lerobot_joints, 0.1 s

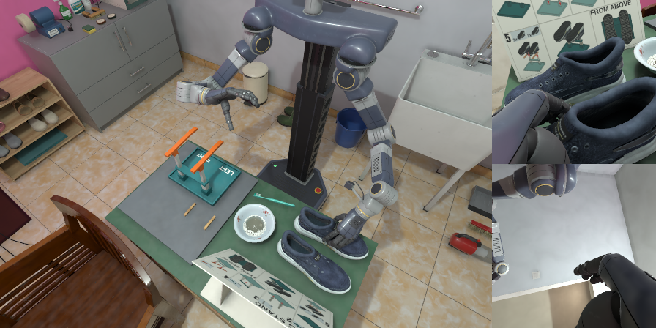R joints 29 54 -43 86 128 -77 -104, 459 15 423, 25 90 -35, -69 42 59, 96, tips 15 -12 123, 21 104 125, 4 107 125, -12 107 122, -28 104 102. L joints 92 39 -72 79 70 -63 -14, 460 416 63, 6 -42 -90, -99 -14 0, 70, tips 16 -8 124, 20 -96 127, 4 -91 125, -12 -93 121, -28 -100 104. Torso joints 681. Base. Camera 954 458 1039, -45 -40 -80, -62 78 -5
{"right_j1.pos": 28.7, "right_j2.pos": 53.9, "right_j3.pos": -42.7, "right_j4.pos": 85.8, "right_j5.pos": 127.5, "right_j6.pos": -76.6, "right_j7.pos": -103.9, "right_grip.pos": 100, "right_thumb_x.pos": 14.6, "right_thumb_y.pos": -12.1, "right_thumb_z.pos": 123.0, "right_index_x.pos": 21.2, "right_index_y.pos": 104.3, "right_index_z.pos": 124.7, "right_middle_x.pos": 3.7, "right_middle_y.pos": 106.7, "right_middle_z.pos": 124.9, "right_ring_x.pos": -12.5, "right_ring_y.pos": 107.1, "right_ring_z.pos": 121.8, "right_little_x.pos": -28.4, "right_little_y.pos": 104.2, "right_little_z.pos": 102.3, "left_j1.pos": 92.3, "left_j2.pos": 39.0, "left_j3.pos": -71.6, "left_j4.pos": 79.3, "left_j5.pos": 69.7, "left_j6.pos": -63.1, "left_j7.pos": -13.9, "left_grip.pos": 73, "left_thumb_x.pos": 16.3, "left_thumb_y.pos": -8.0, "left_thumb_z.pos": 124.4, "left_index_x.pos": 20.4, "left_index_y.pos": -95.8, "left_index_z.pos": 127.1, "left_middle_x.pos": 4.2, "left_middle_y.pos": -90.6, "left_middle_z.pos": 125.1, "left_ring_x.pos": -12.4, "left_ring_y.pos": -93.4, "left_ring_z.pos": 121.2, "left_little_x.pos": -27.5, "left_little_y.pos": -100.3, "left_little_z.pos": 104.5, "t1.pos": 680.8, "forward.pos": 0.0, "left.pos": 0.0, "turn_left.pos": 0.0}

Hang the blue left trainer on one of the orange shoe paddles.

{"right_j1.pos": 28.7, "right_j2.pos": 53.9, "right_j3.pos": -42.7, "right_j4.pos": 85.7, "right_j5.pos": 127.6, "right_j6.pos": -76.6, "right_j7.pos": -103.9, "right_grip.pos": 100, "right_thumb_x.pos": 14.6, "right_thumb_y.pos": -12.4, "right_thumb_z.pos": 123.5, "right_index_x.pos": 21.3, "right_index_y.pos": 106.2, "right_index_z.pos": 124.0, "right_middle_x.pos": 3.7, "right_middle_y.pos": 106.8, "right_middle_z.pos": 124.9, "right_ring_x.pos": -12.5, "right_ring_y.pos": 106.4, "right_ring_z.pos": 121.8, "right_little_x.pos": -28.5, "right_little_y.pos": 103.8, "right_little_z.pos": 102.3, "left_j1.pos": 92.2, "left_j2.pos": 39.0, "left_j3.pos": -71.6, "left_j4.pos": 79.1, "left_j5.pos": 69.7, "left_j6.pos": -62.9, "left_j7.pos": -14.0, "left_grip.pos": 54, "left_thumb_x.pos": 17.3, "left_thumb_y.pos": -45.0, "left_thumb_z.pos": 117.3, "left_index_x.pos": 20.4, "left_index_y.pos": -83.0, "left_index_z.pos": 129.3, "left_middle_x.pos": 4.1, "left_middle_y.pos": -79.6, "left_middle_z.pos": 124.1, "left_ring_x.pos": -12.5, "left_ring_y.pos": -86.4, "left_ring_z.pos": 122.2, "left_little_x.pos": -27.5, "left_little_y.pos": -99.3, "left_little_z.pos": 104.5, "t1.pos": 680.7, "forward.pos": -0.2, "left.pos": 0.1, "turn_left.pos": 0.0}
